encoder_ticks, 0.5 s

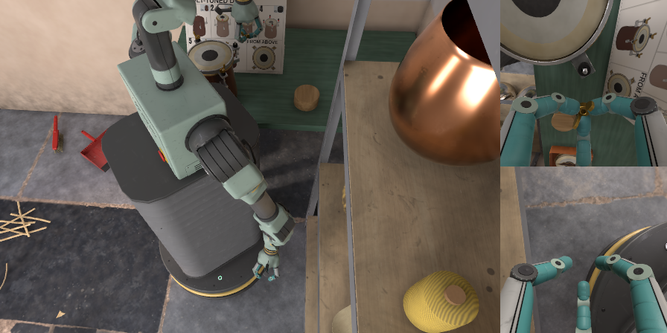R joints 17 20 -109 39 -134 47 118, 88 -314 333, -34 -25 -91, -28 95 -15, 36, tips 0 -26 146, 22 13 147, -22 13 147. L joints 110 59 -98 120 -113 113 111, 408 286 1012, 0 -1 -100, 5 100 -1, 10, tips 0 14 131, 12 -7 132, -9 -5 130. Torso joints 337. Base. Camera -121 -647 1839, 25 47 -85, 84 -53 -4
2242,2273,807,2496,519,2579,3385,36,0,-26,146,22,13,147,-22,13,147,3300,2718,930,3410,758,3330,3307,10,0,14,131,12,-7,132,-9,-5,130,337,0,0,2048

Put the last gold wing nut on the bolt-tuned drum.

2241,2269,808,2487,524,2577,3379,36,0,-26,147,23,13,147,-22,13,147,3271,2793,983,3477,723,3384,3906,0,0,9,128,2,0,124,-4,-4,127,337,0,0,2048
